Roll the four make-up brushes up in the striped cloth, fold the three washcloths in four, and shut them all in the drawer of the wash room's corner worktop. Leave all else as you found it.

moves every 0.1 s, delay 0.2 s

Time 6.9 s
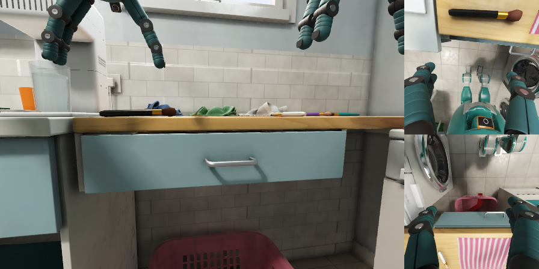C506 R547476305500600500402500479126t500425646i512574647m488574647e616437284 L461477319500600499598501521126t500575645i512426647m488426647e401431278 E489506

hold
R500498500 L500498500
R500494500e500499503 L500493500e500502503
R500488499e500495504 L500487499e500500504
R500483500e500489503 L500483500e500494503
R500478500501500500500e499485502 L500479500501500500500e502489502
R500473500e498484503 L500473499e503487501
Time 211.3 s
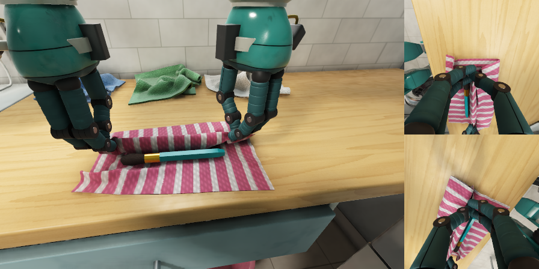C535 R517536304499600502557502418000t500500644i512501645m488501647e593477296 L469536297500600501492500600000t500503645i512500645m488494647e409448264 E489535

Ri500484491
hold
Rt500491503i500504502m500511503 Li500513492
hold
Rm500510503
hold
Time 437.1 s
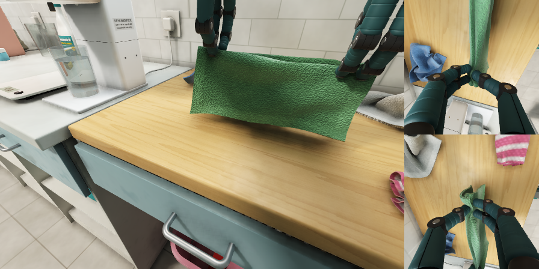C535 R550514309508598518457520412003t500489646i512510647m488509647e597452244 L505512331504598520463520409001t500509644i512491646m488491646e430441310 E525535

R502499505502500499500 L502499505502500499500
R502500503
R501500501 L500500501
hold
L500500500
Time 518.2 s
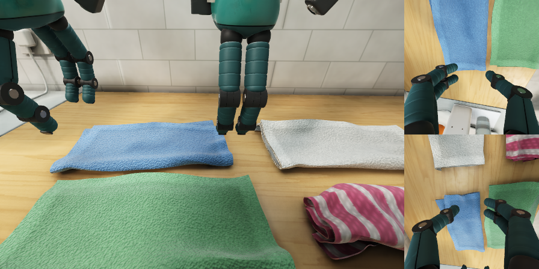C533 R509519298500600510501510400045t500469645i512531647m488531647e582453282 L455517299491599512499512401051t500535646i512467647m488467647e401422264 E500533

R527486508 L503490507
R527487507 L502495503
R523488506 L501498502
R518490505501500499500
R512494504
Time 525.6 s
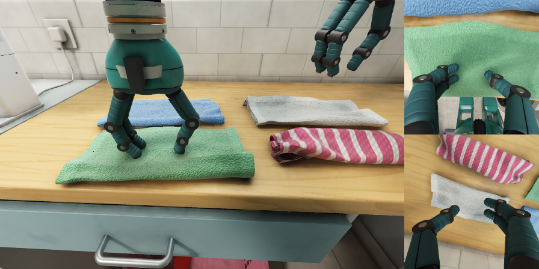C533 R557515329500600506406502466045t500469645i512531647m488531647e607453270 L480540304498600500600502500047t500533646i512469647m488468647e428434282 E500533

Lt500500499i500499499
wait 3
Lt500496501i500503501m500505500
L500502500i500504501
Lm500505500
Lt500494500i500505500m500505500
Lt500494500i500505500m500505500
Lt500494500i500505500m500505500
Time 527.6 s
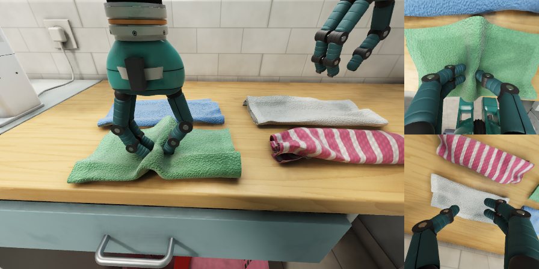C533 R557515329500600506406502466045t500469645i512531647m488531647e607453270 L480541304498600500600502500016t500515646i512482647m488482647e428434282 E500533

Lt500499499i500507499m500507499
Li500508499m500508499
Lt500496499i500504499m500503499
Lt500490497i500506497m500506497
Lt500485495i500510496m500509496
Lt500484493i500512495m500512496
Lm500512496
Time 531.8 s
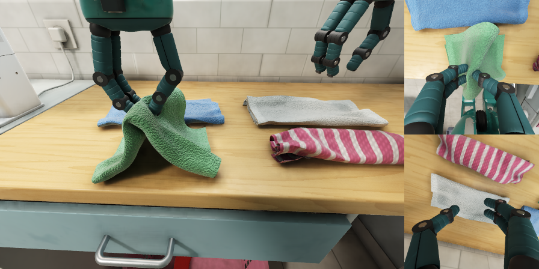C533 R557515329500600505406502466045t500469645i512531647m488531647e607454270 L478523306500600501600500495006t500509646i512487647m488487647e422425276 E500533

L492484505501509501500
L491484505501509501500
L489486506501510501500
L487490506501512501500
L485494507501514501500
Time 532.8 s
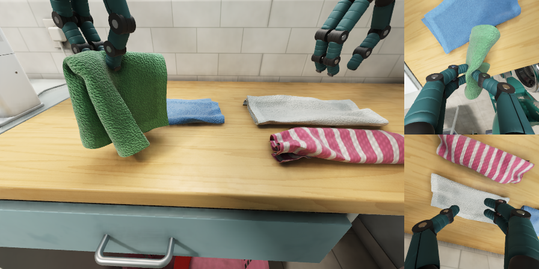C533 R557515329500600506406502466045t500469645i512531647m488531647e607453270 L465510313497600506589505454005t500509646i512487647m488487647e409423271 E500533

L480501509501518502500
L480500510501518502500
L480499510501517502500
L479499509501517503500
L480500508501518503500
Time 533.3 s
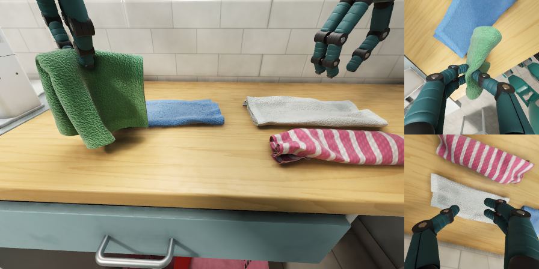C533 R557516329500600505406502466045t500469645i512531647m488531647e607454270 L454510318496600509569510428005t500509646i512487647m488487647e402426268 E500533

L480500509502518502500
L479500510502518502500
L480499509501517502500
L480499509501517502500
L480499509501518502500e491502494
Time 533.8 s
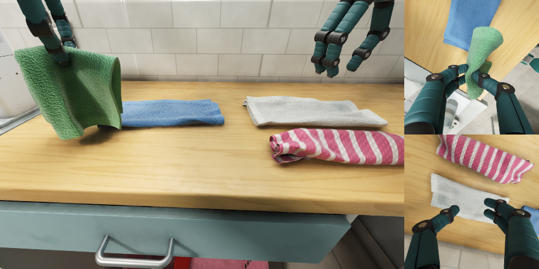C533 R557515329500600506406502466045t500469645i512531647m488531647e607454269 L442510323495599513541514410004t500509646i512487647m488487647e395429265 E500533

L480499509501518503500
L481499509501516503500
L483500508501514502500
L486500507501512501500
L491500504501508501500
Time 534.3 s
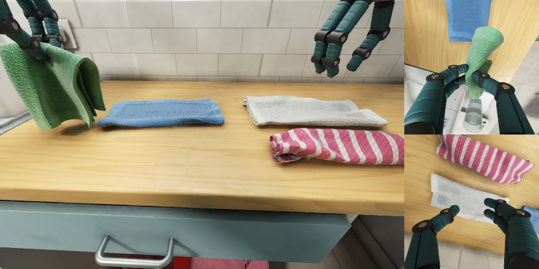C533 R557515329500600506406502466045t500469645i512531647m488531647e607453270 L431509328496599516509516402004t500509646i512487647m488487647e390431262 E500533

L496500502500504501500
hold
hold
hold
hold
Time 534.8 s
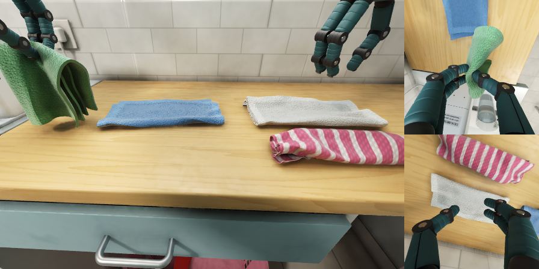C533 R558515329500600506406502466045t500469645i512531647m488531647e607453270 L427509330496598517496517402004t500509645i512487647m488487647e388432261 E500533

hold
hold
hold
hold
hold
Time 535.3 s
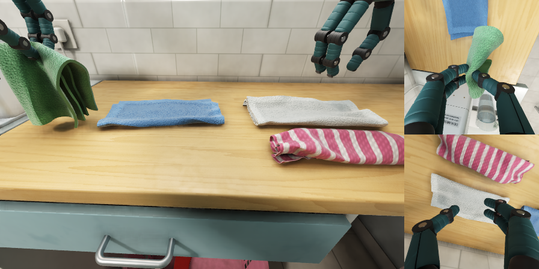C533 R557515329500600506406502466045t500469645i512531647m488531647e607453270 L427509330496598517496517402004t500509645i512487647m488487647e388432261 E500533

hold
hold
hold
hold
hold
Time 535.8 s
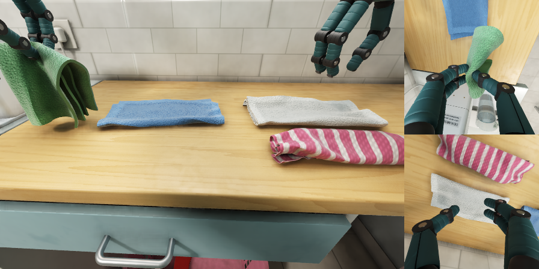C533 R557515329500600506406502466045t500469645i512531647m488531647e607453270 L427509330496598517496517402004t500509645i512487647m488487647e388432261 E500533

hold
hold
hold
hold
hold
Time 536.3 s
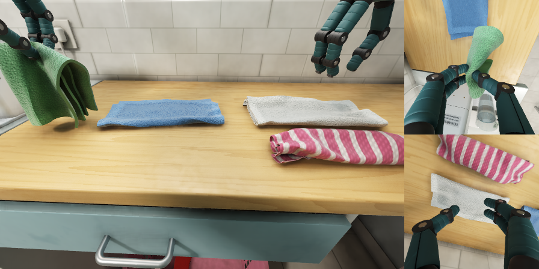C533 R557515329500600506406502466045t500469645i512531647m488531647e607453270 L427509330496598517496517402004t500509645i512487647m488487647e388432261 E500533

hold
L500500498
L500501497501501500500
L500502495502501500500
L500503492
L500504490502500500500
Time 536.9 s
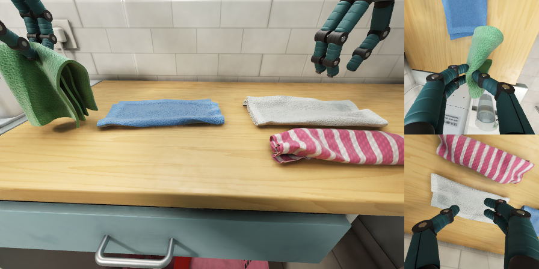C533 R557515329500600506406502466045t500469645i512531647m488531647e607453270 L427509330496598518496518402004t500509645i512487647m488487647e387432261 E500533

L500506490503500500500
L500506489
L500507489502500499500
L500508489503500500500
L500508488502500500500
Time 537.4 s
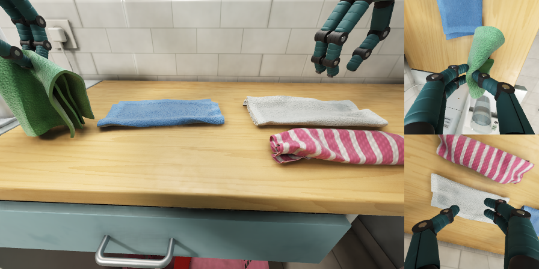C533 R557515329500600506406502466045t500469645i512531647m488531647e607453270 L427512325496598522496521402004t500508645i512487647m488487647e384432257 E500533

L500509488502501500500
L500511487502501500500
L500512487502500500500e496500495
L500512487502500500500
L500512488502500500500
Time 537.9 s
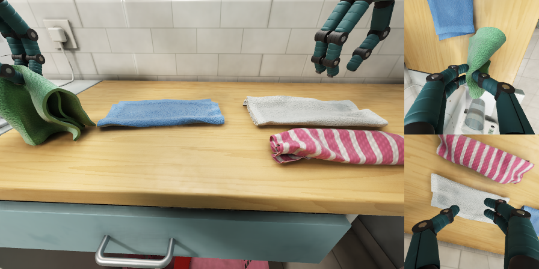C533 R557515329500600506406502466045t500469645i512531647m488531647e607453270 L427517318497596526495526404004t500508645i512487647m488487647e380434253 E500533

L500513487502500500500
L500514487
L500514487502500500500
L500513487502500500500
L500512487502501500500
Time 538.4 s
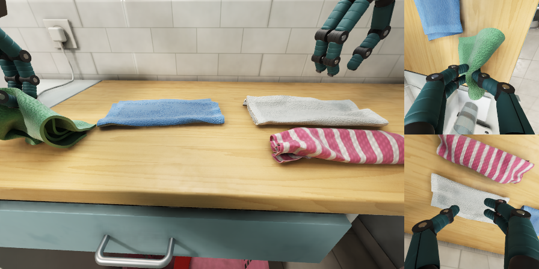C533 R557515329500600506406502466045t500469645i512531647m488531647e607453270 L427524311496595530496530405004t500508645i512487647m488487647e377435251 E500533

L500512488502501500500
L500512488502500499500
L500511488
L500511487501500500500
L500511487502500501500
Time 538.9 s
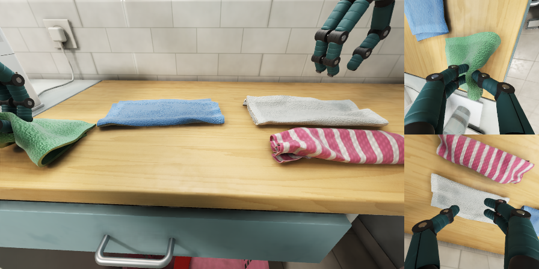C533 R557515329500600506406502466045t500469645i512531647m488531647e607453270 L427530304497594534495534406004t500508645i512487647m488487647e375438249 E500533

L500511488502500500500
L500510489
L500508489501500500500
L500506492
L500504495
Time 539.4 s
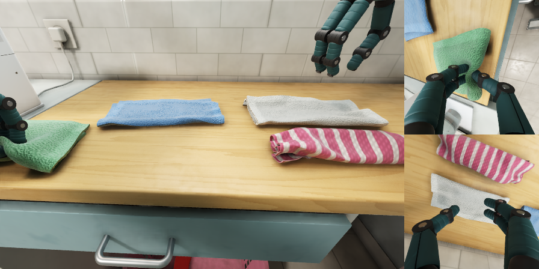C533 R557515329500600506406502466045t500469645i512531647m488531647e607453270 L427536298497593536496536407004t500508645i512487647m488487647e373441248 E500533

Le502498501
hold
hold
L500501500
hold
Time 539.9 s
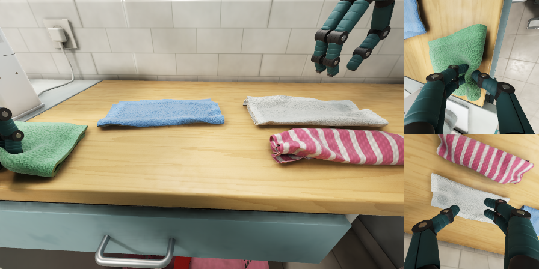C533 R557515329500600506406502466045t500469645i512531647m488531647e607453269 L427538295497593537496537407004t500508645i512487647m488487647e373442248 E500533

hold
hold
L500499499499500500500t500491495i500509496m500508496
L500499498498500500500t500504499i500498498m500498498
L500499498497500500500t500519500i500486499m500486499
L500499498497500500500t500523501i500482500m500482500
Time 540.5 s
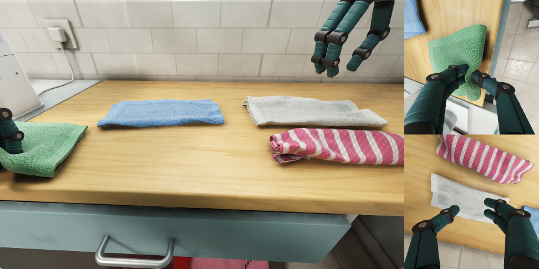C533 R557515329500600506406502466045t500469645i512531647m488531647e607453270 L427538295497593536496536407005t500508645i512487647m488487647e373442248 E500533

L500499498497500500500t500521500i500484500m500484500
L500498498497500500500t500510500i500491500m500492500
L500498499497500500500i500497500
L500499499496500500500
L500499498496500500500
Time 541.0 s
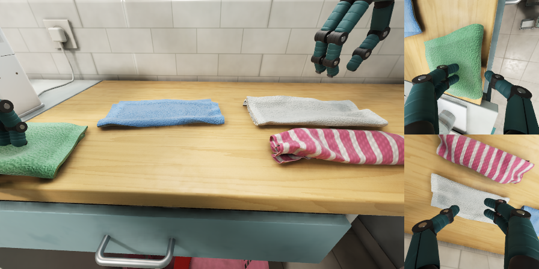C533 R557515329500600506406502466045t500469645i512531647m488531647e607453270 L427538294497595531496531405047t500533645i512469646m488469646e373441248 E500533

L500499498497500500500
L500499498497500500500
L500498498497500500500
L500498499
L500497500499500500500
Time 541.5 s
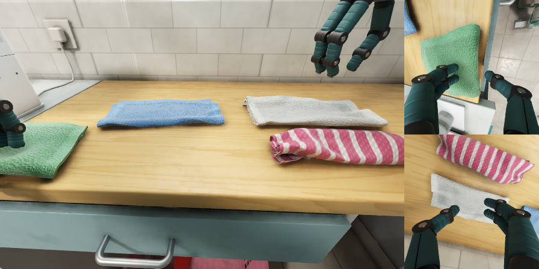C533 R557515329500600506406502466045t500469645i512531647m488531647e607453270 L427537293497597525496525403047t500533645i512468646m488469646e374440248 E500533

L500493500498500500500
L500488500497500500500
L500484499497500500500
L500483499496499500500
L500489499
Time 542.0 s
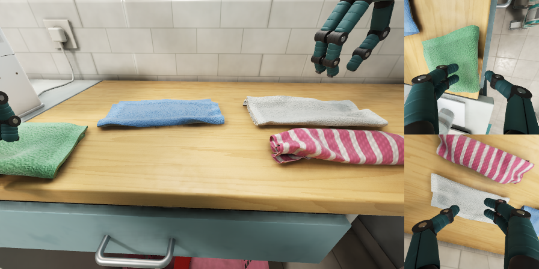C533 R557515329500600506406502466045t500469645i512531647m488531647e607453270 L427533292497598521496520402047t500533645i512468646m488469646e374438247 E500533

L500496500499500500500
L500500500
hold
L501499500
L502493502498498500500
L504488504497496500500
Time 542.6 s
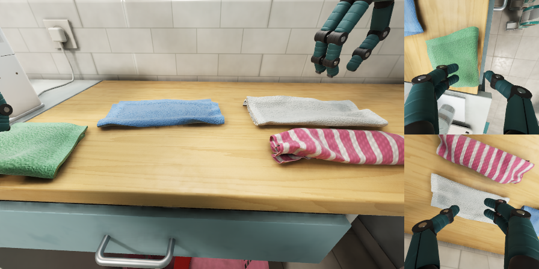C533 R557515329500600505406502466045t500469645i512531647m488531647e607453270 L427529292497598517496517402047t500533645i512468646m488469646e373436246 E500533

L508488509497492499500e509492509
L512492512498488498500e514492515
L515495516498485498500
L517497519498484498500
L518498520499483498500
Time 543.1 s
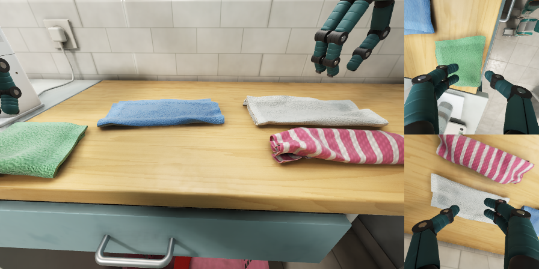C533 R558515329500600505406502466045t500469645i512531647m488531647e607453270 L431524296496599513511513401047t500533645i512468646m488469646e377433250 E500533

L518498520499482498500
L518498519499482498500
L518498519499482498500
L518498519499482498500
L518498519499483497500e521499516
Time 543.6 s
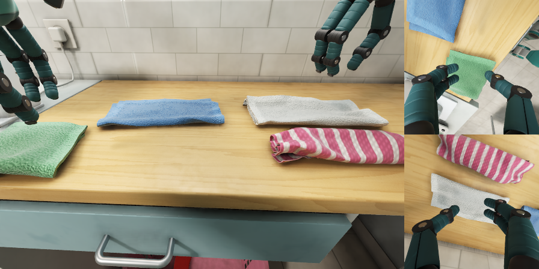C533 R557515329500600506406502466045t500469645i512531647m488531647e607453270 L441522307496600509543509410047t500533645i512468646m488469646e388432261 E500533

L518498520499483497500
L518499520499483498500
L517502519499482499500
L517502519500482499500
L517504519500483499500
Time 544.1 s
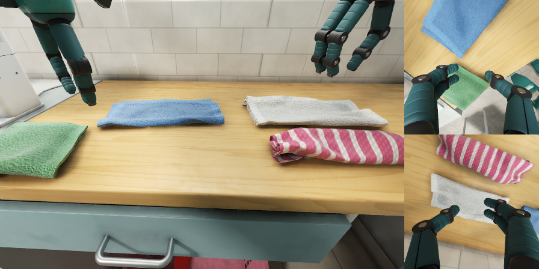C533 R557515329500600505406502466045t500469645i512531647m488531647e607453270 L451522318498600505571505430047t500533645i512469646m488469646e399433270 E500533

L517506519499483499500
L517507518499482499500
L518507518500482499500
L518507519500482499500
L517507519499483500500
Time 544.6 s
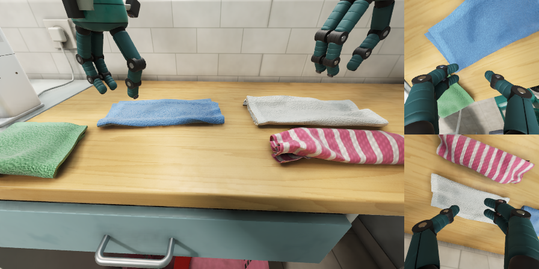C533 R557515329500600506406502466045t500469645i512531647m488531647e607453270 L461525328498600503591503458047t500533645i512468646m488469646e411436278 E500533

L517507518499483500500
L517507518500483499500
L514506516500485499500e523509507
L512505513499488500500
L508503508500492500500
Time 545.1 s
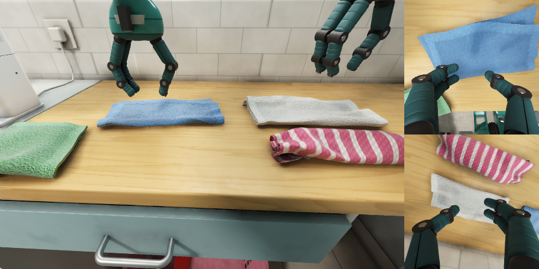C533 R557515329500600506406502466045t500469645i512531647m488531647e607453270 L470529338498600501599502490047t500533645i512469646m488469646e424443284 E500533

L504503504500496500500
hold
hold
hold
hold
L500502501500499500500
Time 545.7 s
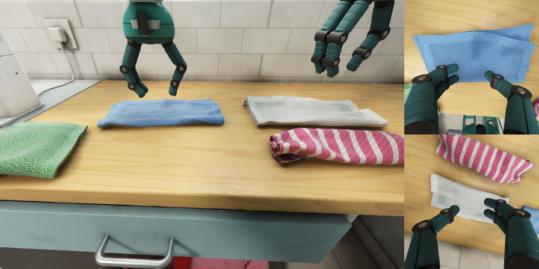C533 R557515329500600506406502466045t500469645i512531647m488531647e607453270 L473530341498600500600502500047t500533645i512468646m488469646e431446286 E500533

L500506501500498500500
L499510501500497500500
L499512502500496500500
L499514502500495500500
L500514501500496500500
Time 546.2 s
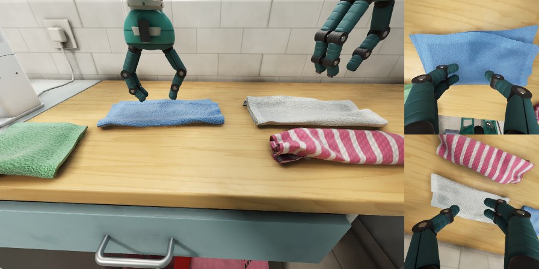C533 R557515329500600506406502466045t500469645i512531647m488531647e607453270 L473533342498600500600502503047t500533645i512468646m488469646e431448286 E500533

L500512501
L500508501501499500500
L500507500
L500506500
L500505500
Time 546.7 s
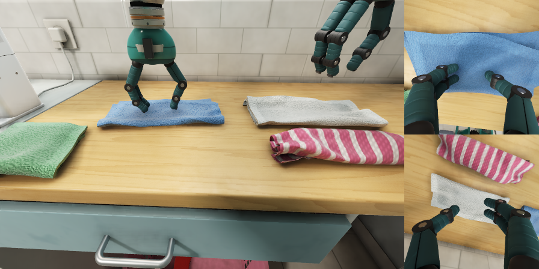C533 R557515329500600506406502466045t500469645i512531647m488531647e607453270 L473539342498600500600502509047t500533645i512468646m488469646e432452287 E500533

L500503500
Lt500499500
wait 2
Lt500495500i500505500m500504500
hold
Lt500495500m500504500
